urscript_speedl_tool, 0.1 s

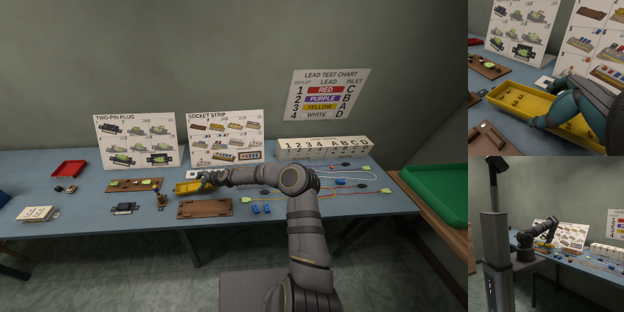R -176 682 530, -63 77 -15, -24 0 97, 52, tips 13 6 105, 18 71 105, 3 71 105. Base. Camera 724, 0 68 73, 100 0 0

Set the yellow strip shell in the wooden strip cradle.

speedl(in_tool([0.021, -0.131, -0.069, -0.15, 0.00, 0.17]), a=5)
rq_move(136)
set_thumb([0.000, 0.000, 0.000])
set_index([0.000, 0.000, 0.000])
set_middle([0.000, 0.000, 0.000])
set_base([0.000, 0.000, 0.00])
